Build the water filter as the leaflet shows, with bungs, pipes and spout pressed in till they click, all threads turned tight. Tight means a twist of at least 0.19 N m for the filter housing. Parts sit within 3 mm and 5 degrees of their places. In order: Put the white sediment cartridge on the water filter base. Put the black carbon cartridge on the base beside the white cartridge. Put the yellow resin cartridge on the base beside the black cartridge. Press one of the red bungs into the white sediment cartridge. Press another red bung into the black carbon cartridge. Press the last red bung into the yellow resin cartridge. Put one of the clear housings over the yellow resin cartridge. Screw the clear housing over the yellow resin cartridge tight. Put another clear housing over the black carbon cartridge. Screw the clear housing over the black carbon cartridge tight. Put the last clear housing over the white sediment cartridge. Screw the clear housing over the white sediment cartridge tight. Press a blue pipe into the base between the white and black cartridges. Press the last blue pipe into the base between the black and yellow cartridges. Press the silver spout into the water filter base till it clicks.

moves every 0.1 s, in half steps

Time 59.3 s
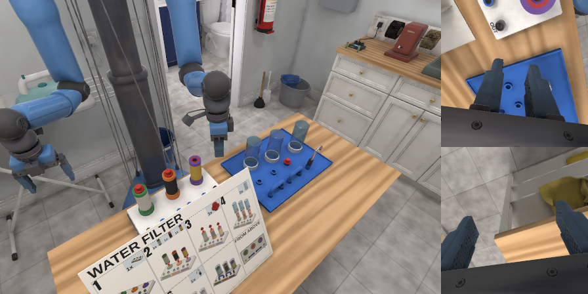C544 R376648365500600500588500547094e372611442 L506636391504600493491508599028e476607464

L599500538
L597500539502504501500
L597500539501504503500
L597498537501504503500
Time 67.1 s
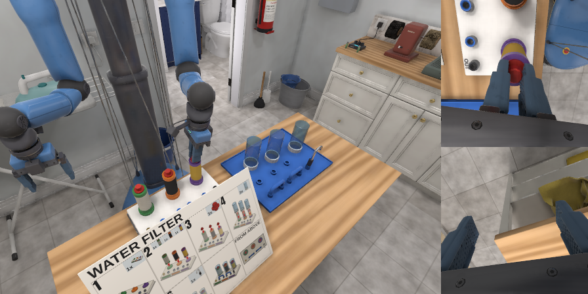C544 R376648366500600499588500547094e372611442 L482644390487599491452502588016e472608469

hold
hold
L500530500
L500520500
L500508500
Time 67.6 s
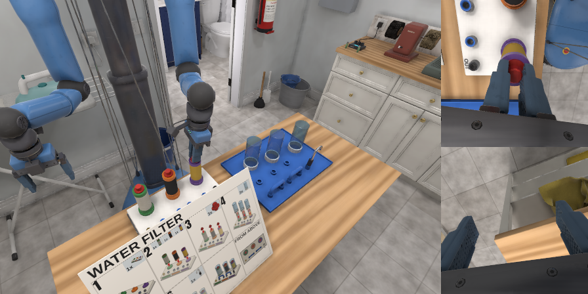C544 R376648365500600500588500547094e372611442 L482644390487599491452501588016e472609469

L502500501503500499512
L502498501
hold
L499498502500500500500
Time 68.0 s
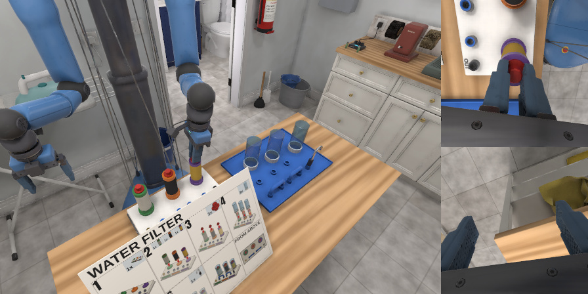C544 R376648365500600500588500547094e372611441 L483644390487599492452501588023e472609469

hold
L500500500
hold
hold
